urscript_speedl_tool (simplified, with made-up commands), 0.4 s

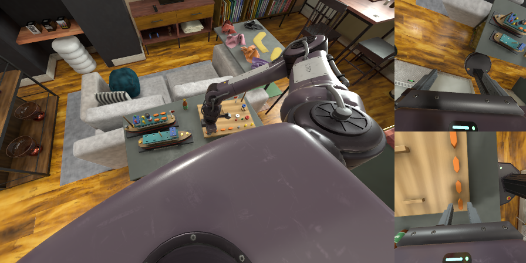R 66 693 336, 0 100 -1, 17 -1 -98, 33. L -480 245 -10, 0 100 0, 85 0 52, 110. Base. Head -31 65. Camera 745, 0 90 43, 100 0 0

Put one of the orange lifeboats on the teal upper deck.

right: speedl(in_tool([0.000, 0.001, 0.002, 0.02, 0.01, 0.00]), a=5)
right: rq_move(192)
left: speedl(in_tool([0.000, 0.000, 0.000, 0.00, 0.00, 0.00]), a=5)
left: rq_move(0)
set_base([0.000, 0.000, 0.000])
set_head([0.00, 0.00])
